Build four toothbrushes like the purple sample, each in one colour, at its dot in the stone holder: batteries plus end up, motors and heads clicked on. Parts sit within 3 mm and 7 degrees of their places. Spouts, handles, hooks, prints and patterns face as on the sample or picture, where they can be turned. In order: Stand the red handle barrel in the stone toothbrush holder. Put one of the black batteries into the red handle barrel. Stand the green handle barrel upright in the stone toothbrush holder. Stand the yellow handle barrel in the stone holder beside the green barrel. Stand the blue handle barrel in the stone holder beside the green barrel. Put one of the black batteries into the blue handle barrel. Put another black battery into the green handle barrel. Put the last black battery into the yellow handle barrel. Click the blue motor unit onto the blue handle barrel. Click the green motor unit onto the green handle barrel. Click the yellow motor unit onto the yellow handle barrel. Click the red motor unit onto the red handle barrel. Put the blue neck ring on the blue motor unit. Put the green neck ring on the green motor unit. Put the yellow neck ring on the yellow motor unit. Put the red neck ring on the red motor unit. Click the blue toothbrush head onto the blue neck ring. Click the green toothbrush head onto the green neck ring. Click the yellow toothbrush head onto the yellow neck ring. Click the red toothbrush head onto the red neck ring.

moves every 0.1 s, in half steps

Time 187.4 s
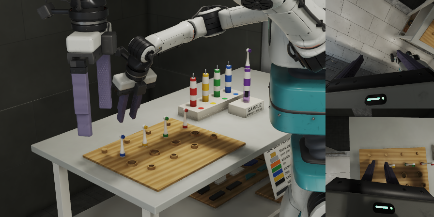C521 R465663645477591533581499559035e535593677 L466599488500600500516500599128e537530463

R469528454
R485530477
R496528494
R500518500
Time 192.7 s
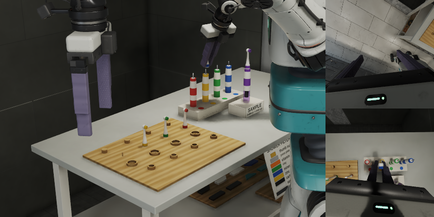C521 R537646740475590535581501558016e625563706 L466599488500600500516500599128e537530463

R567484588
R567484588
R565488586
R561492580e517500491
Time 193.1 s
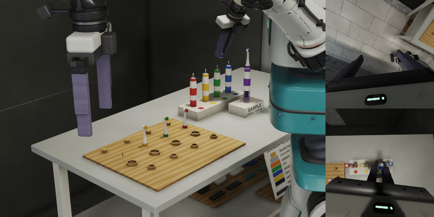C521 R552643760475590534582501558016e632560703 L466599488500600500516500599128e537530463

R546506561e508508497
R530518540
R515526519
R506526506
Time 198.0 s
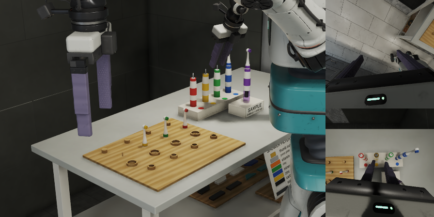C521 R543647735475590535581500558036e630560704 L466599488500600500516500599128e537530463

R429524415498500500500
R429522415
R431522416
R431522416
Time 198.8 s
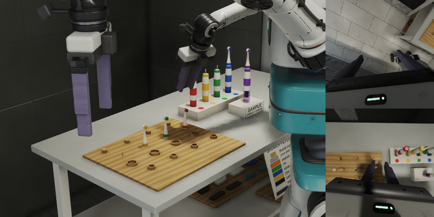C521 R512657697475590535581500559036e592579712 L466599488500600500516500599128e537530463

R431526416498498500500e395536479
R433526422e404536472
R448532437e422534469
R463536454
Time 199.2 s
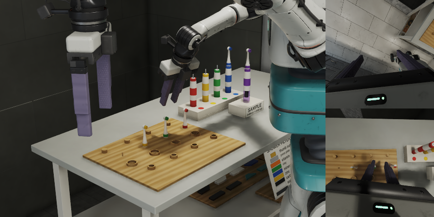C521 R499663681475591534581500559036e571587706 L466599488500600500516500599128e537530463

R482534475
R495528492
R500516500
hold
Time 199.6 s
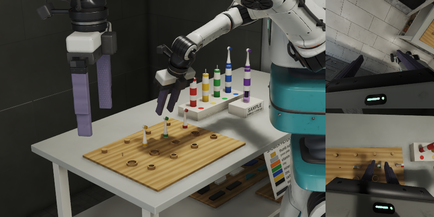C521 R496669677475591534580500559036e567590704 L466599488500600500516500599128e537530463

hold
hold
hold
R500514502
R500530502
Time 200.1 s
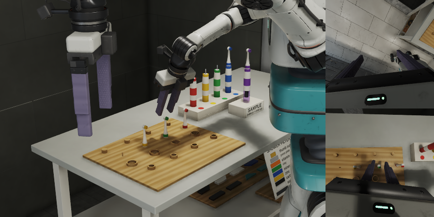C521 R496670678475591534580500559036e567590704 L466599488500600500516500599128e537530463

R502552500
R502568500
R500570498
R500560500
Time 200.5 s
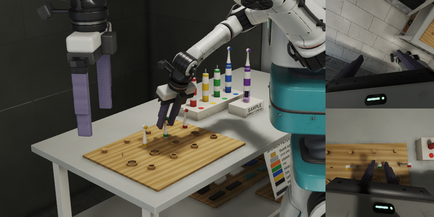C521 R496684678475591534580500559036e566596701 L466599488500600500516500599128e537530463

R500542498
R500526500
R500512500
hold
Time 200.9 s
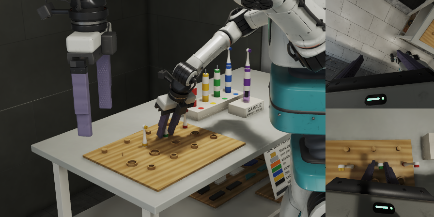C521 R496690678475591534580500560036e565598700 L466599488500600500516500599128e537530463

hold
R500500500500500500465
hold
hold
hold
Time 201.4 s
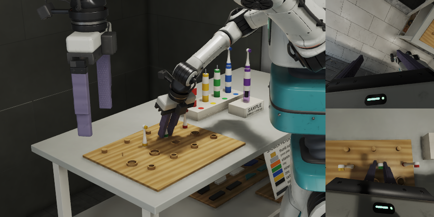C521 R496690678475591534580500560016e565598700 L466599488500600500516500599128e537530463

hold
hold
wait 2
R500482500
R500462502
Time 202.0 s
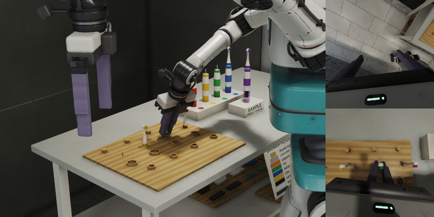C521 R496688678475591534580500560016e565598700 L466599488500600500516500599128e537530463

R505436508
R515416521
R527416542
R538428560
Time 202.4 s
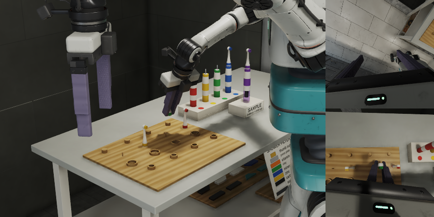C521 R501671684475591534580500560016e572590706 L466599488500600500516500599128e537530463

R548444573500502500500
R551454581
R553460585
R555462586
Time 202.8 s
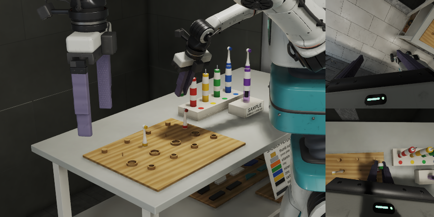C521 R512660702475591534581501559016e591579712 L466599488500600500516500599128e537530463

R555464586500502498500
R555464586
R555464586
R555464586
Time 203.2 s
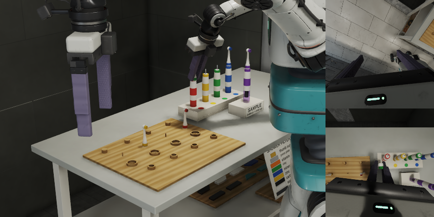C521 R524652721475591534581500558016e609570711 L466599488500600500516500599128e537530463

R555464586e569474484
R555464586502502500500
R555466586
R555468586
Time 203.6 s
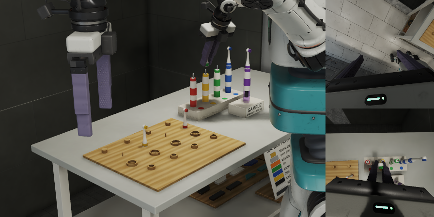C521 R537645740476591535582500558016e624564707 L466599488500600500516500599128e537530463

R555472586
R553482581
R540508563e516504493
R525530542e502510500
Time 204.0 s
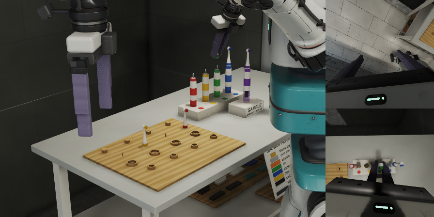C521 R546644755475591534582500558016e630562704 L466599488500600500516500599128e537530463

R511536521e494506504
R504530504e492500503
R500516498
hold
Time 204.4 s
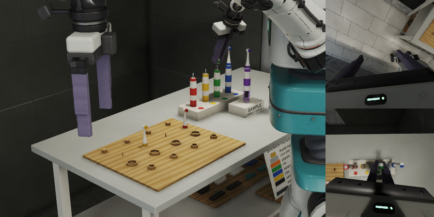C521 R547649757476590535582500558016e629563705 L466599488500600500516500599128e537531463

hold
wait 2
R498504500
R496510500
R498518500
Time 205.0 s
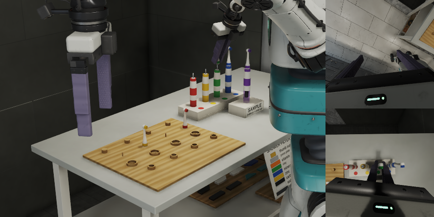C521 R547650757476590535582500558016e628563705 L466599488500600500516500599128e537530463

R500522500
R500518500
R500514498
R502514498
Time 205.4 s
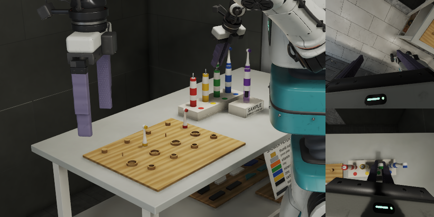C521 R547653756475590535582500558016e627563706 L466599488500600500516500599128e537530463

hold
hold
hold
R500510500
R500516500
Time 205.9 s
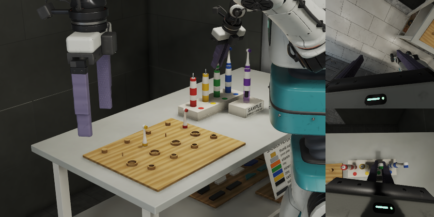C521 R547654757475590535582500558016e627563706 L466599488500600500516500599128e537530463

R502522498
R504528498
R504532498496500498500
R502528500
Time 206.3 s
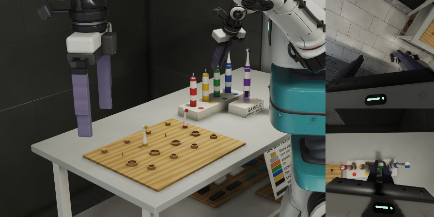C521 R547655757475590536582500558016e626563706 L466599488500600500516500599128e537530463

R502530498
hold
hold
R504522496
